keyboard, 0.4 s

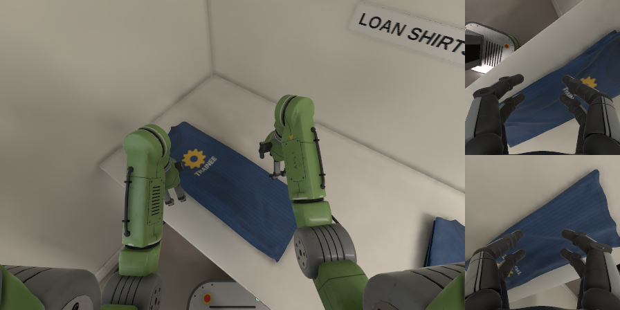R 132 638 399, -7 100 5, 33 7 -94, 61, tips 19 -38 147, 18 39 147, -18 39 147, -18 -39 147. L -182 637 313, 0 100 9, -32 -9 94, 61, tips 19 39 147, 18 -38 147, -18 -38 147, -18 38 147. Base. Head 0 56. Camera 794, 0 83 56, 100 0 0

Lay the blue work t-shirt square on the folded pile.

R> a46 f19 w37 k1 q10 L> d41 f18 w7 q10 l1
